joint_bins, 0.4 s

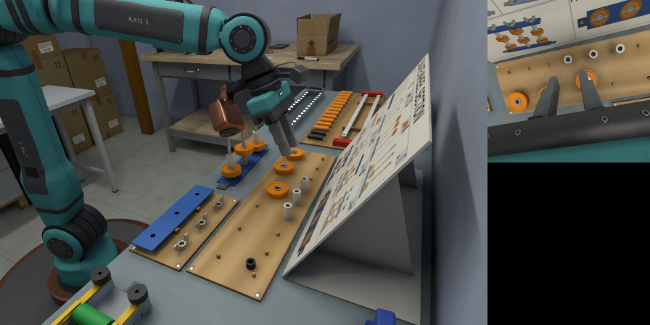R joints -15 -3 105 -7 58 -161, 686 145 107, 37 0 -93, -2 -100 0, 30. Camera 869 -404 397, -41 77 -49, 90 43 -6

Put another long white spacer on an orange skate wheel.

129 134 130 127 119 129 69
